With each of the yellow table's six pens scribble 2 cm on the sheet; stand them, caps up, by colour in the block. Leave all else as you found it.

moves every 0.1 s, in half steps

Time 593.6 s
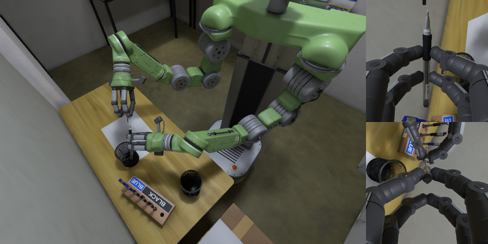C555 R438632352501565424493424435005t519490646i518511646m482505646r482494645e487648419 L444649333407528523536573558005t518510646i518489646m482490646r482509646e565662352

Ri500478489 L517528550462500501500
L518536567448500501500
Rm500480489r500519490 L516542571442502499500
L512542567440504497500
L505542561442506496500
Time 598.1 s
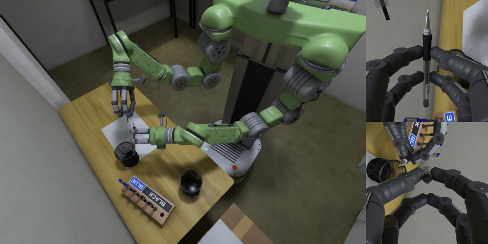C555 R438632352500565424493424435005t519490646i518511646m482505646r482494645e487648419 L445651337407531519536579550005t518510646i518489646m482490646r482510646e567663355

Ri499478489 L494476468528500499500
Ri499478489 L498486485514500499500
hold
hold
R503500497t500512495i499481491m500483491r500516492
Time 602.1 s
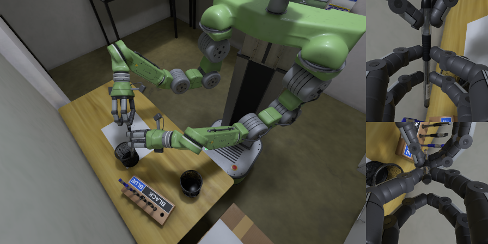C555 R438637346501565424492425435005t518489645i518510646m482505646r482494646e486651416 L444647334407529523537571561004t518509646i518489646m482490646r482510646e565660352

R503500500t500499500i500501500 Li500522489r500479489
R503498500t500499500i500502500m500501500r500499500
R503494506t500499500i500502500m500501500r500499500
R503490511t500495500i500505500m500506500r500494500 Lt500486494m500521490
R504482520t500488500i500511500m500514500r500487500 Lr500479490
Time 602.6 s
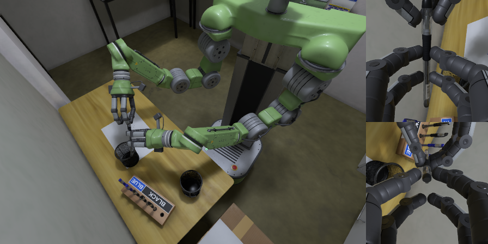C555 R438636348501565424492425435014t518485646i518515647m482509646r482490646e486650416 L444646335407529523537571560005t518510646i518489646m482490646r482510646e565660352

R503476527t500490500i500509500
R503478524t500495500i500506500m500510500
R502484515r500496500
R503492508t500501501
Rm500501500r500499500 Lt500486493i500521490r500480490
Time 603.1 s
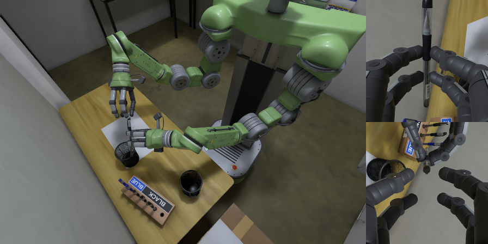C555 R438632352501565424492425435028t518478647i518522647m482521646r482479646e486647419 L444646335407529523537571560005t518510646i518489646m482490646r482510646e565660352

hold
hold
R499498499 L512502495504498501500
R494500497504502498500 L528506487510496501500
R485510489511508497500e485492484 L547514472517494502500
R476522479518512495500e483490474 L563518460526494504500
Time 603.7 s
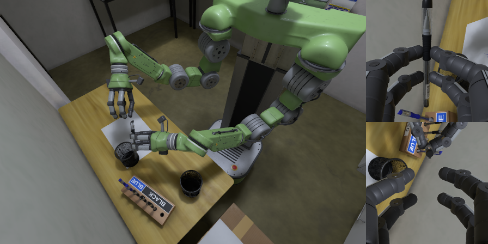C555 R435633351500568427490427432028t518478647i518522647m482521646r482479646e485646417 L449648332406526522534567566005t518509646i518489646m482490646r482510646e569663352

R469540466524518492500e481488461 L571526445533492503500
R465554458531524490500e482492454 L572526433536490502500
R471566460536528490500 L566530424537492504500
R480570468538530491500 L558530418538492505500
R498574482538532494500 L548528411536492505500
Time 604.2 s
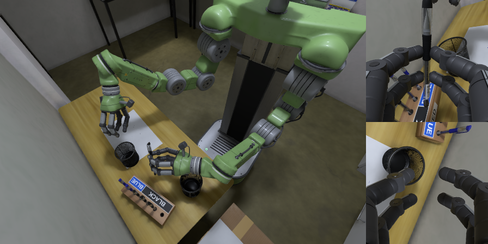C555 R427649342495587450467452419028t518478647i518522647m482521646r482479646e481643405 L466655313404516522526542587005t518509646i518489646m482490646r482510646e581669350

R511576494539534495500 L538528407534494504500
R521568503535532497500 L529524405534496504500
R526554510528526499500 L522524404534494504500
R522538512520518499500 L514526404530494503500
R516522509511512499500e523480504 L507524409527496503500e488494465
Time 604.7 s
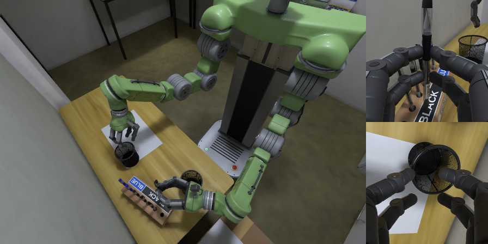C555 R431666343488597480445477420028t518478647i518522647m482521646r482479646e488645400 L474663287402505521521513597005t518509646i518489646m482490646r482510646e580668337

R510510507506506500500 L501524428521498503500
L496524448514500502500
L494520473508498500500
R500498500500500500500 L494514492
hold
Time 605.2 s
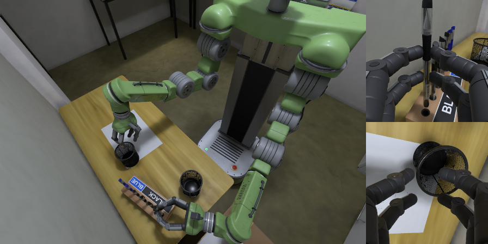C555 R432668344488598483443479421028t518478647i518522647m482521646r482479646e491642401 L473669274402501520520501598005t518509646i518489646m482490646r482510646e576665327

hold
hold
R501498501
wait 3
R500498503 L500498503
hold
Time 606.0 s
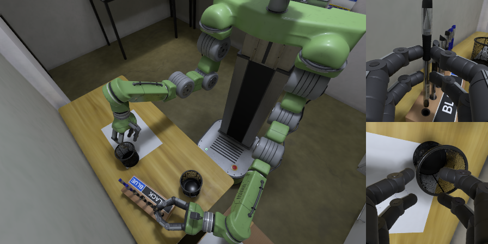C555 R432668344488598483443479421028t518478647i518522647m482521646r482479646e490642401 L472669274402501520520501598005t518509646i518489646m482490646r482510646e576665327

hold
hold
R503506503 L501502501
R503516503 L503504500
R503528503 L503508500
R503534503t500503500i500497500m500498500r500502500 L503512500500502503500t500485492i501520490m501521489r501480490
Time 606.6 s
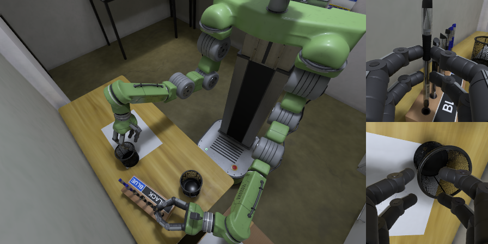C555 R432671344488598482443479421028t518478647i518522647m482521646r482479646e491645401 L472670274402501520520501598005t518509646i518489646m482490646r482510646e576666327

R503538503t500505500i500495500m500496500r500504500 L503514500
R501534501t500505500 L501512501
R501526501t500505500i500495500m500496500r500504500 L503512503
R501514501t500505500i500495500m500496500r500504500 L503510503
R503508503t500505500i500495500m500496500r500504500 L501508501
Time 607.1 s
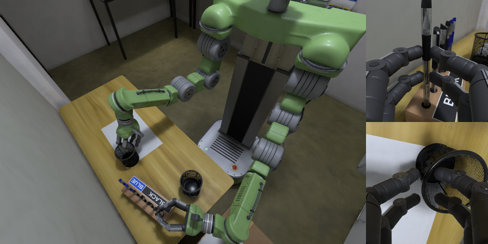C555 R432679344488598483443479421017t518484647i518517647m482517646r482483646e492650402 L473674274402500520520501598005t518509646i518489646m482490646r482510646e576667326

Rt500505500i500495500m500496500r500504500 L501506501
Rt500505500i500495500m500496500r500504500
Rt500505500i500495500m500496500r500504500
Rt500505500i500495500m500496500r500504500
Rt500501499i500499499m500496500r500504500
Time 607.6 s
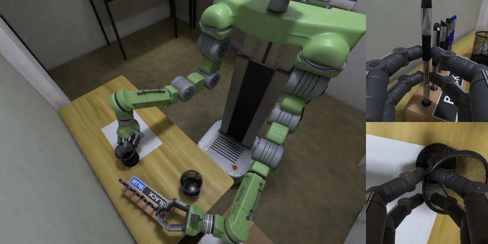C555 R432680344488598483443479421003t518491647i518510647m482511647r482489646e492651402 L473675274402500520520501598005t518509646i518489646m482490646r482510646e576667326

Rt500500499i500500499m500495500r500504500
Rm500499500r500504500
Rt500505498i500493498m500496498r500504498
Rt500511496i500485494m500488494r500511494
Rt500515493i500479490m500481490r500518490
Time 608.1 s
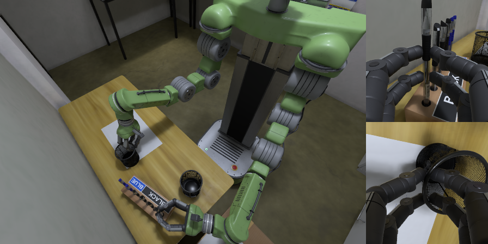C555 R432680344488598483443479421001t518493646i518510646m482509646r482492646e492651402 L473675274402500520520501598005t518509646i518489646m482490646r482510646e576667326

Ri500480490m500480490
Ri500480490m500481491
Rm500482491
hold
hold
R501494501 L501502501
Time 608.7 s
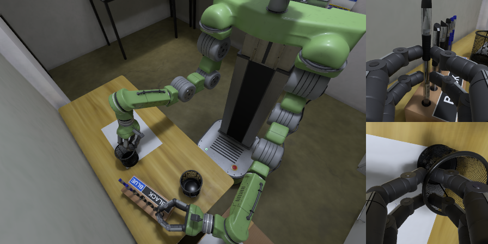C555 R432680344488598483443479421000t519494646i518509646m482508646r482493645e492651402 L473675274402500520520501598005t518509646i518489646m482490646r482510646e576667326

R500490500 L501506501
R497486500 L501512501
R490486499 L501518501i501521490m501521489r501481490
R480488495 L503520503i501521490m501521489r501481490
R467490492 L501518501t500489494i501516493m501516492r501485493
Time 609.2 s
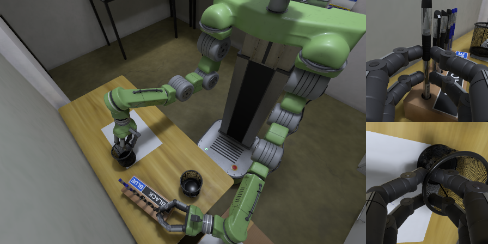C555 R428677343488598483443479421000t519494646i518509646m482508646r482493645e490648401 L473680274402500520520501598005t518509646i518489646m482490646r482510646e575668326

R457492491500500503500 L501514501t500496498i500506498m500506498r500495498
R454496488 L501506501t500501500i500499500m500499500r500501500
R453498487 L503502503t500501500m500499500r500501500
R451498488 Lt500502500i500498500m500498500r500501500
R451496488 Lt500502500i500498500m500498500r500502500
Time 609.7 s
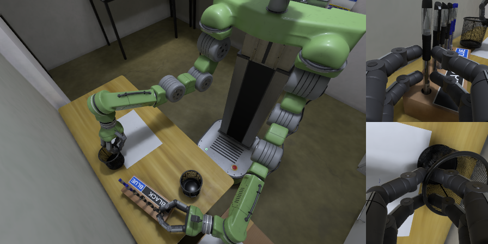C555 R415677340488598483443479421000t519494646i518509646m482508646r482493645e480643396 L473681274402500520520501598010t518512646i518486647m482487647r482512647e575668326

R453498490i500479490m500483492r500516493 L506496500t500505500i500495500m500495500r500506500
R460502491 L515494498i500496500
R471506493e475498489 L527490497t500504501m500496500
R483508495499500501500 L541478494
R493508499t500511495i500485492m500487494r500512494 L552468490t500503501i500498500m500497500r500503500
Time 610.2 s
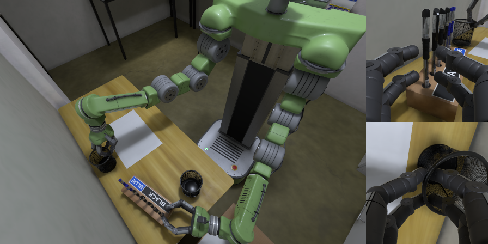C555 R406679337488598483443479421000t519493646i518509646m482508646r482493646e473640393 L479678273402501520520501598019t518517647i518482647m482482647r482517647e578670327

R500506500t500504498i500495498m500495498r500504498 L562452488t500508500i500492500m500492500r500508500
R501506501t500499500i500501500m500501500r500499500 L567444488t500513500i500487500m500487500r500513500
Rt500498500i500501500m500501500r500499500 L562442488t500517500i500483500m500483500r500517500
Rt500498500i500501500m500502500r500498500 L553448489t500513500i500486500m500486500r500514500
Rt500498500i500502500m500502500r500498500 L539462492
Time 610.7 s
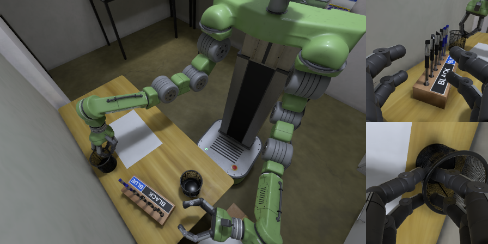C555 R406680337487598483443479421004t519491646i518511647m482511646r482491646e473641393 L494666270402501520520501598052t518534647i518466647m482467647r482533647e586669328

Rt500494500i500505500m500505500r500494500 L525476496
R501492501t500488500i500512499m500511500r500488500 L511486499
R501482501i500510500m500509500 Lt500501500
R501468501i500507500m500507500r500493501
R503454503 L501498501
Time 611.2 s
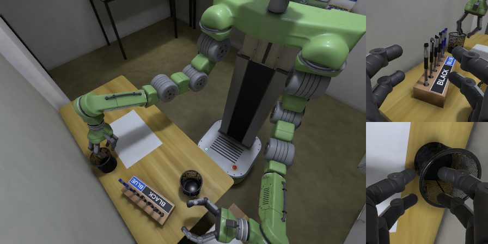C555 R406675337487598483443479421027t519479646i518522647m482521646r482479646e472639393 L497663269402500520520501598059t518538647i518463647m482463647r482537647e587668328

R504446501
R501446501
R501460501
R501472501
R501486501
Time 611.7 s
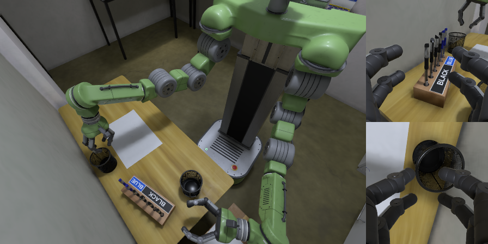C555 R406664337487598483443478421027t519479646i518522647m482522646r482479647e472631392 L497663269402500520520501598059t518538647i518463647m482463647r482537647e587668328

hold
hold
R509494508t500494500i500505500m500506500r500494500
R516486515t500488500i500511500m500511500r500488500
R528476523t500488500i500512500m500512500r500488500
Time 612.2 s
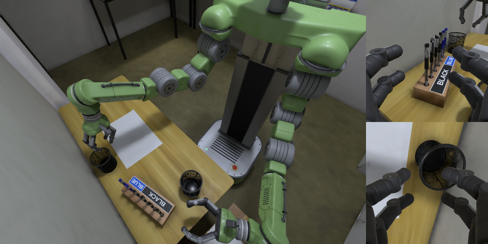C555 R408663339487598483443478421041t519471646i518528647m482528647r482472647e473631393 L497663269402500520520501598059t518538647i518463647m482463647r482537647e587668328

R537468531m500508500
R547462537
R552458541
R547460540
R541464535
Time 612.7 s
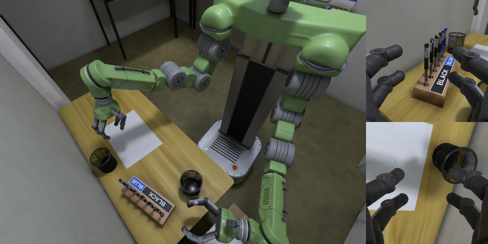C555 R420652349486597482443478421053t519466646i518534647m482534647r482466647e482629400 L497662269402500521521501598059t518538647i518463647m482463647r482537647e587668328

R531474525e516490512
R519484517e506498505
R509492508
R504496504
hold
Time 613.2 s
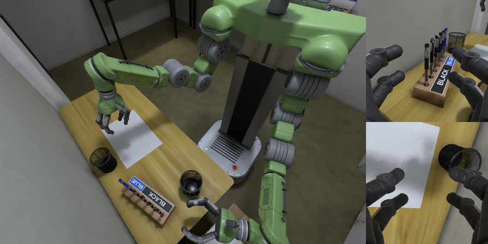C555 R423649352487598483443478421053t519466646i518534647m482534647r482466647e485627402 L497663269402500520520501598059t518538647i518463647m482463647r482537647e587669328

hold
hold
hold
hold
hold
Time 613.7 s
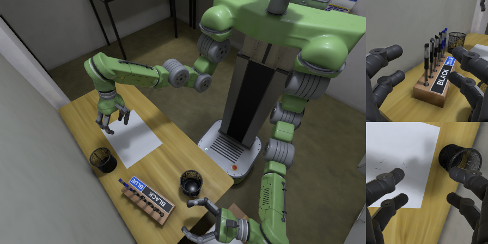C555 R423649352487598483443479421053t519466646i518534647m482534647r482466647e485627402 L497663269402500520520501598059t518538647i518463647m482463647r482537647e587669328

hold
hold
hold
hold
hold
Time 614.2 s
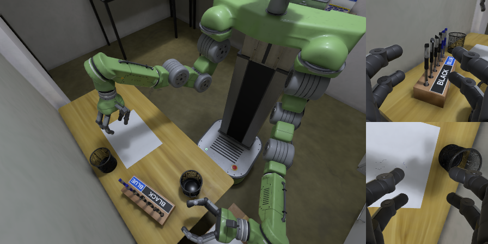C555 R423649352487598483443479421053t519466646i518534647m482534647r482466647e485627402 L497663269402500520520501598059t518538647i518463647m482463647r482537647e587669328

done
